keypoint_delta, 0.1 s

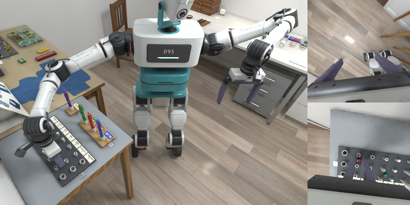R -392 790 400, 0 100 0, -74 0 68, 25. L 388 590 609, 0 100 0, -100 0 -5, 128. Base. Camera 831, 3 71 70, 100 -4 0

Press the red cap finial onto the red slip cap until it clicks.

R500508500 B500500500
